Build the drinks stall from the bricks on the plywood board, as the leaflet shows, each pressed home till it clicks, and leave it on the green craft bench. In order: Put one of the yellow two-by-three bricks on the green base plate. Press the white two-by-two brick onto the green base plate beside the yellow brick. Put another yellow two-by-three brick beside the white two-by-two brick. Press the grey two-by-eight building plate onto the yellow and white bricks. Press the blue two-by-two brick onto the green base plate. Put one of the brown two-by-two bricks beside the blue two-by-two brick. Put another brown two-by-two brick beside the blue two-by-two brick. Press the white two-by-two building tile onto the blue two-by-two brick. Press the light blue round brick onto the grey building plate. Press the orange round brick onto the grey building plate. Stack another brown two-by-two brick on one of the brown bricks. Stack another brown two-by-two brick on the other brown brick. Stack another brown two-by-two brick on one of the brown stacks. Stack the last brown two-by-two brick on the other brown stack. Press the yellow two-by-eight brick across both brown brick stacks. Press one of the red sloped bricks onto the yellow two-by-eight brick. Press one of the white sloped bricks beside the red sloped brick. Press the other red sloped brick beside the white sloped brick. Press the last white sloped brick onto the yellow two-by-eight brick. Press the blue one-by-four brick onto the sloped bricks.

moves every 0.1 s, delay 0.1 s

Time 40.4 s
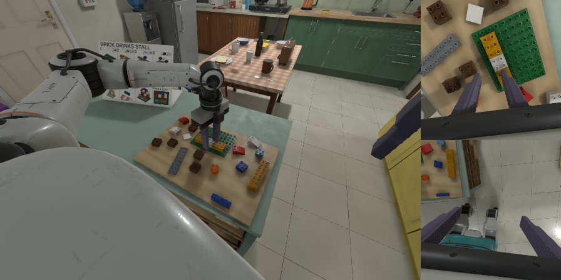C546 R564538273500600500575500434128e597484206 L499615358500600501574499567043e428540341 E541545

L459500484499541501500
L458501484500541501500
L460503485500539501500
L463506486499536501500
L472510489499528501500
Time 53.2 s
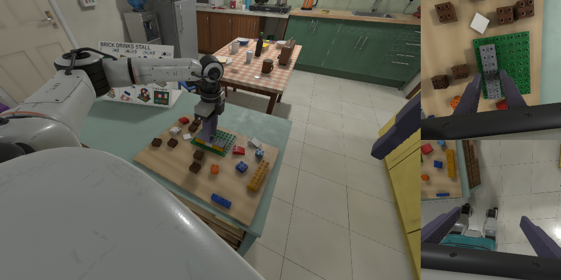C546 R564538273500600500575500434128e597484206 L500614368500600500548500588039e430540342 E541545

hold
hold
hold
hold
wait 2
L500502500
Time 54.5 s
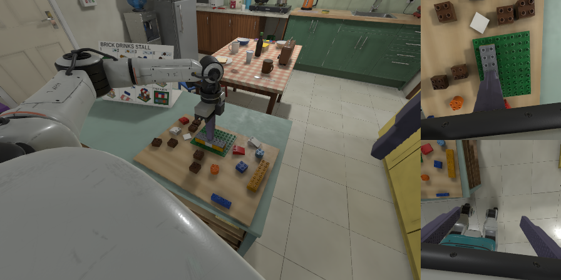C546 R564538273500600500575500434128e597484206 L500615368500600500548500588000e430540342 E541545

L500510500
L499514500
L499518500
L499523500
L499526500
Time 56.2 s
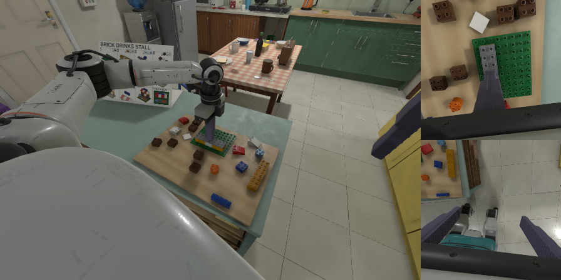C546 R564538273500600500575500434128e597484206 L500616368500600500548500588000e430541342 E541545

L504494497500501500540
L509493491500502500528
L519496481500505500500
L528499472500508500500
L535501464500510500500
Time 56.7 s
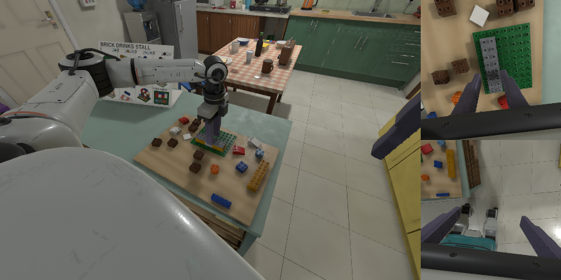C546 R564538273500600500575500434128e597484206 L504614363500600500551500586043e433540342 E541545

L538503460500511500500e530500505
L537505461500512500500
L535506465500511500500
L527507472500508499500
L517506482500505499500
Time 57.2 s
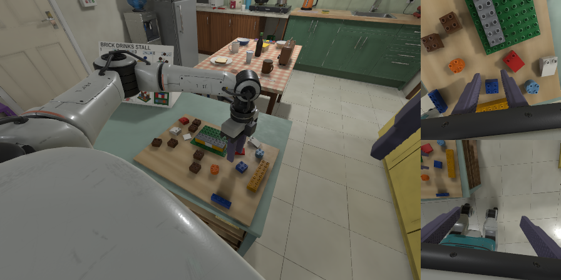C546 R564538273500600500575500434128e597484206 L524616343499600500568500574043e449542344 E541545

L508505491
hold
hold
hold
hold
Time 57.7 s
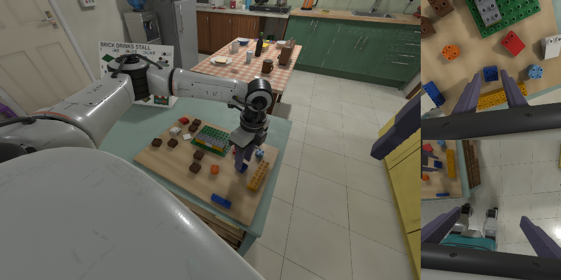C546 R564538273500600500575500434128e597484206 L529618338500600500571500571043e454543344 E541545

L500504500
L500508500
L500511500500501500500
L500511500
L500509500
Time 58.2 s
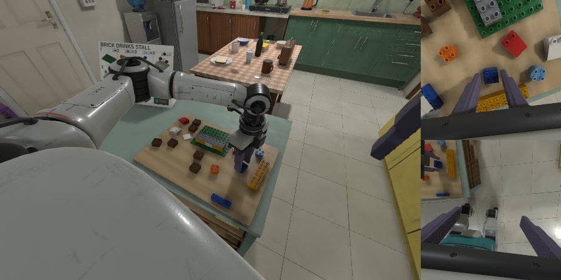C546 R564538273500600500575500434128e597484206 L528621338500600500571500570043e454544344 E541545

L500506500
L500503500
hold
hold
L500500500500500500478
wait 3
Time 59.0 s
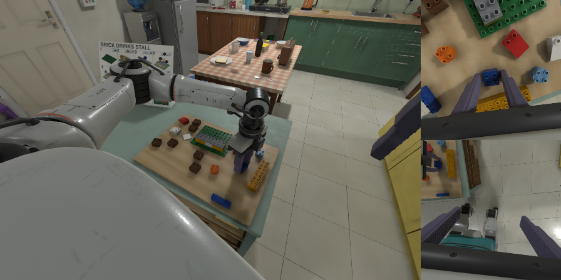C546 R564538273500600500575500434128e597484206 L529623338500600500571500570042e454546344 E541545

hold
hold
L500497500
L499492501
L496484508500498500500
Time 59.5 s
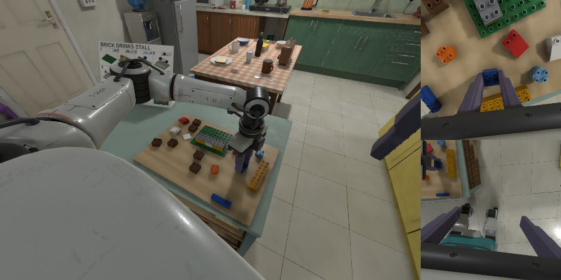C546 R564538273500600500575500434128e597484206 L529622338500600500571500570031e454545344 E541545

L492476518500496500500
L486476530499494500500
L480483542499492501500
L476491549500490501500
L475497551501490500500
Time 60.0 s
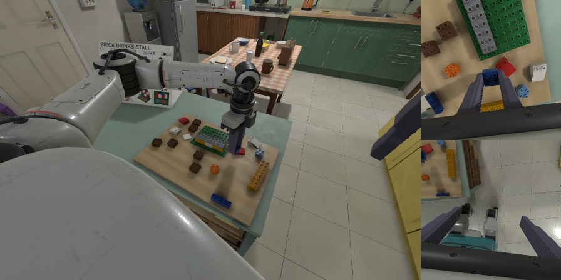C546 R564538273500600500575500434128e597484206 L521612354500600499563501577031e448541344 E541545

L476500551501490500500
L477502549501490500500
L480508541501492500500e497498500
L485515530501495500500e500503500
L492516518501497500500e502506500
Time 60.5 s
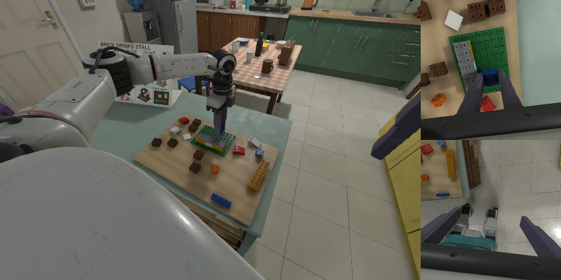C546 R564538273500600500575500434128e597484206 L509614379500600499549501587031e443540344 E541545

L498514507e502504500
L500509501
hold
L500501500
hold
hold
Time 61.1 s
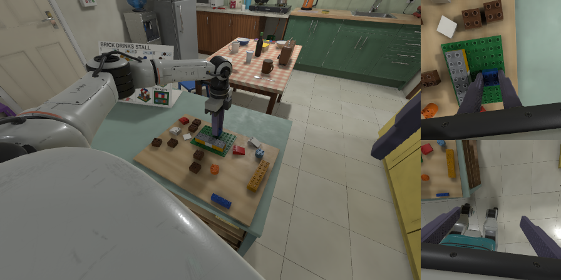C546 R564538273500600500575500434128e597484206 L508619382500600500548500588031e443542344 E541545

L500503500
L500505500
L500504501
L500502501
hold
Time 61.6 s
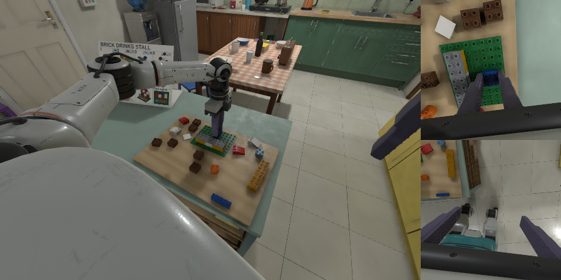C546 R564538273500600500575500434128e597484206 L508621382500600500548500588031e444543344 E541545

L499501500
L499504500
L500507500
L500510500
L500512500
hold
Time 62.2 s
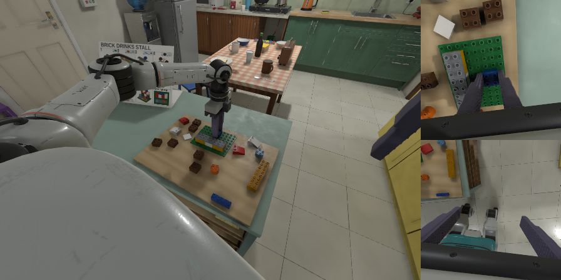C546 R564538273500600500575500434128e597484206 L508622382500600500548500588031e444544344 E541545

hold
L500505500
L500502500
L500501500
hold
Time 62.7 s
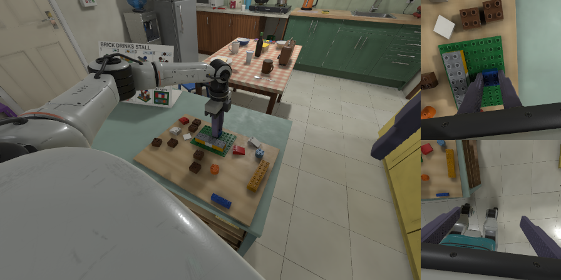C546 R564538273500600500575500434128e597484206 L508622382500600500548500588031e444543344 E541545

hold
L500501500500500500512
hold
hold
hold
L500497500
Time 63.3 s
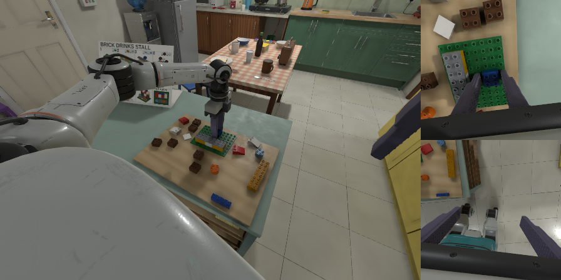C546 R564538273500600500575500434128e597484206 L508622382500600500548500588043e443543344 E541545

L500493500
L500487500
L500481499
L497483494
L492490488
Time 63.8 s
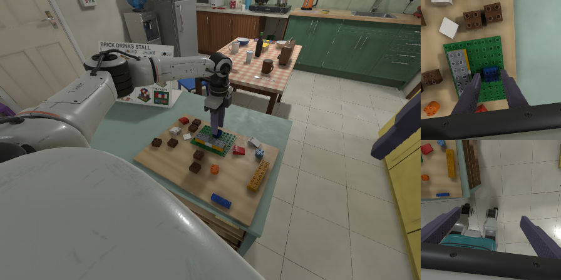C546 R564538273500600500575500434128e597484206 L508615382501600501548499588043e443542344 E541545

L486496479499499501500
L481499472499498500500
L479500467500498500500
L477500464500498500500
L478501464499498500500
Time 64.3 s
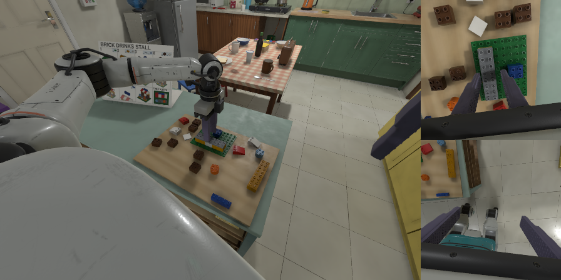C546 R564538273500600500575500434128e597484206 L499614368500600501546499589043e430540341 E541545

L479503466
L482506472499499501500
L487508480499499501500
L492509488
L497507495
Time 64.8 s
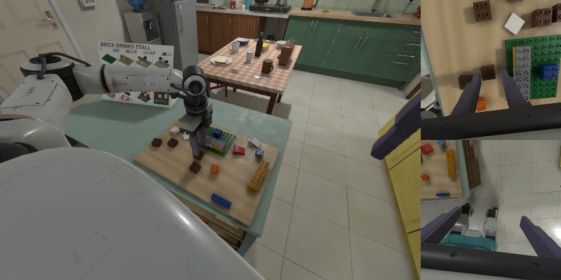C546 R564538273500600500575500434128e597484206 L489616353500600501544499590043e417540336 E541545

hold
L500501500
hold
hold
L500504500
L500508500
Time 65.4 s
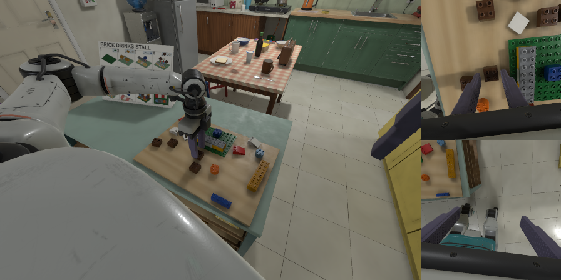C546 R564538273500600500575500434128e597484206 L489618352500600500544500590043e416541336 E541545

L500510500
L500511501
L500509500
L500506500
hold
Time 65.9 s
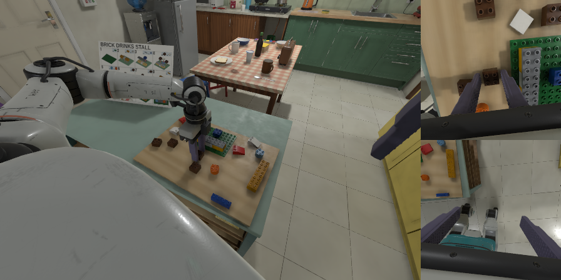C546 R564538273500600500575500434128e597484206 L489623352500600500544500590043e417542336 E541545

hold
hold
L500500500500499500477
hold
hold
hold
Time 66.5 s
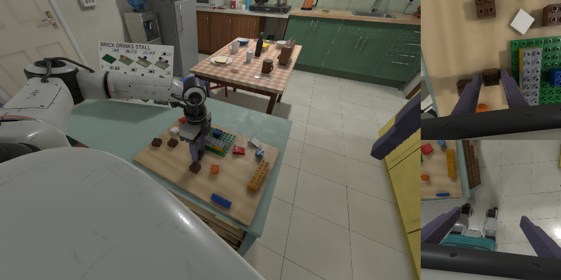C546 R564538273500600500575500434128e597484206 L489623352500600500543500590043e417542336 E541545

hold
hold
L500497500
L500492500
L501484502
L502476506500501500500
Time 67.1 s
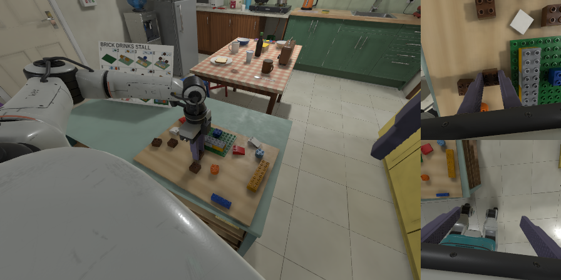C546 R564538273500600500575500434128e597484206 L489621352500600500543500590031e417541336 E541545

L504476516e504491503
L507483529500501500500
L509492540500502500500
L511497546500502500500
L511500548501502500500
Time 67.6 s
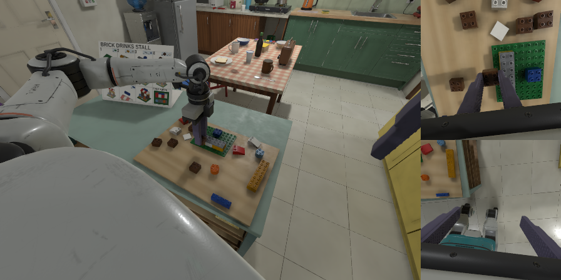C546 R564538273500600500575500434128e597484206 L492612364500600499545501589031e421539339 E541545

L511502546501502500500
L510507539
L507515528502501500500
L504518516
L501515507
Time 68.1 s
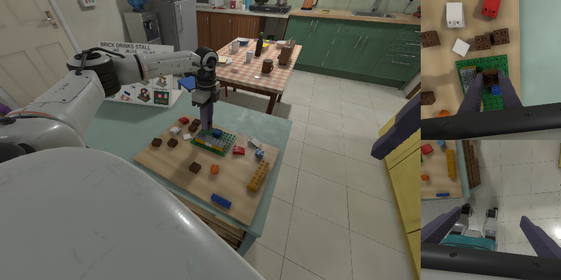C546 R564538273500600500575500434128e597484206 L497615386500600499547501588031e436541343 E541545

L500509502
hold
L500501500
hold
hold
L500503500
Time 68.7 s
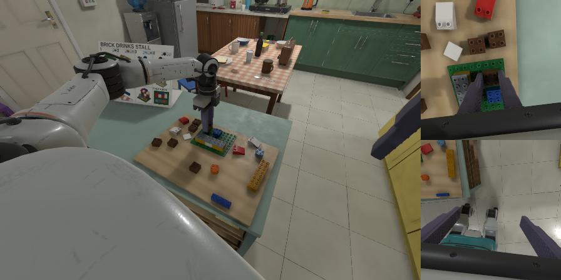C546 R564538273500600500575500434128e597484206 L497619388500600500548500588031e437543343 E541545

L501505500
L501504501
L500502501
hold
L499502500
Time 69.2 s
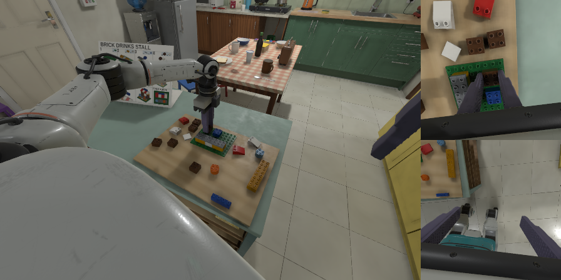C546 R564538273500600500575500434128e597484206 L497621388500600500548500588031e438543343 E541545

L499505500
L499508499
L499511500
L499514500
L499514499499500500500
L499513499
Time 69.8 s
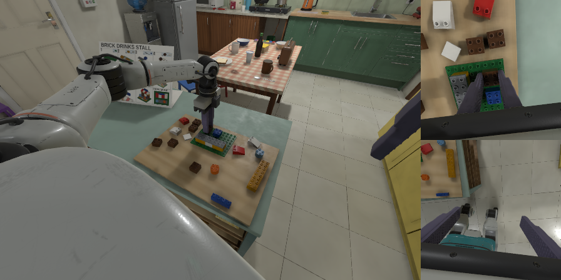C545 R564538273500600500575500434128e597484207 L498621389500600501548499588031e438544344 E541545

L499509499
L499506499
L499505499
hold
hold
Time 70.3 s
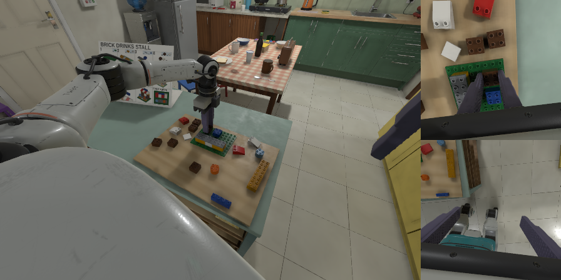C546 R564538273500600500575500434128e597484206 L497621388500600501548499588031e438543343 E541545

L499502500
L499501499
L499500499
hold
L501500500
L501501501
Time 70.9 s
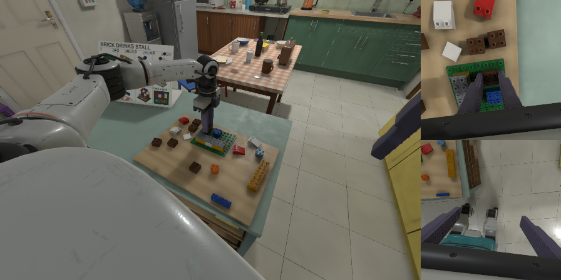C546 R564538273500600500575500434128e597484206 L497621388500600500548500588031e438543343 E541545

L500501501
L499501500
L499504500
L500507500
L500509500
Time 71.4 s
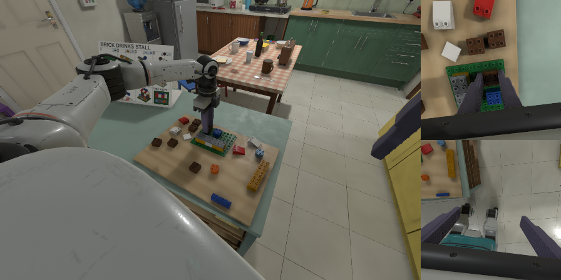C546 R564538273500600500575500434128e597484206 L497621388500600500548500588031e438543343 E541545

L500512500
hold
hold
L500505500
L500501500
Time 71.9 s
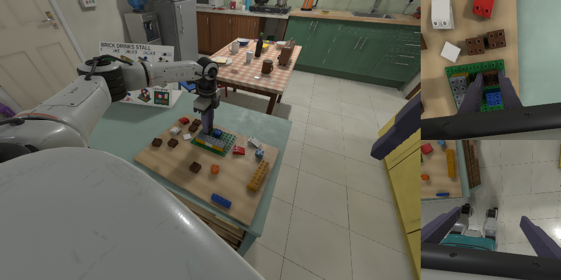C545 R564538273500600500575500434128e597484207 L497622388500600500548500588031e438544344 E541545

hold
L500500500
hold
hold
L500500500500500500512
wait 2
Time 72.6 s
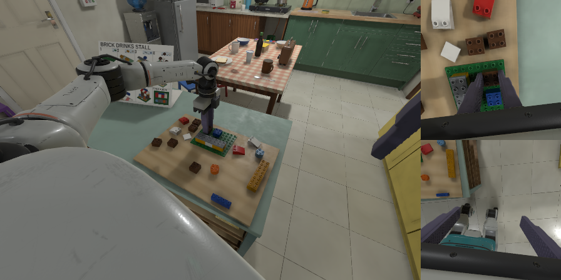C546 R564538273500600500575500434128e597484206 L497622388500600500548500588031e438544343 E541545

hold
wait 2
L500499500
L500496500
L500492500
L500486500
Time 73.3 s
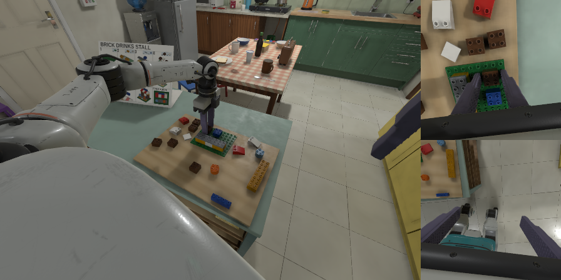C546 R564538273500600500575500434128e597484206 L497621388500600500548500588043e438544343 E541545

L499484497
L499486492e493492499
L496491482e487492498
L493496469500501500500
L490499457
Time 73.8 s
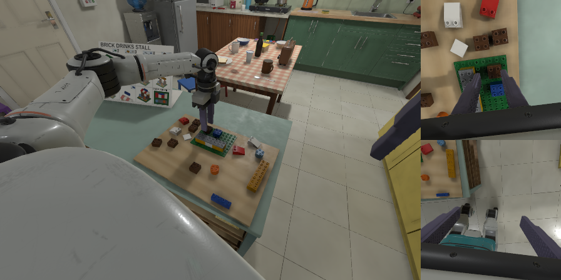C546 R564538273500600500575500434128e597484206 L496614382500600500548499588043e431540342 E541545

L489499450499502500500
L489500447
L488502446499501501500
L488504447499501501500
L489506449499502500500
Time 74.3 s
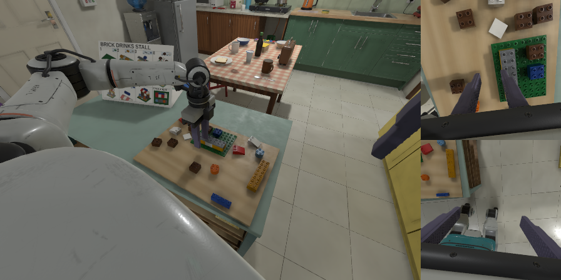C546 R564538273500600500575500434128e597484206 L491614358500600501550499587043e419539337 E541545

L491507457
L493507469
L497506483
L499504493
L500502498
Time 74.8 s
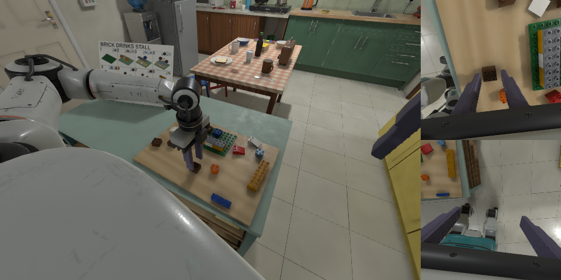C546 R564538273500600500575500434128e597484206 L487617338500600501551499586043e412540334 E541545

hold
hold
L499504500
L499508500
L499510501
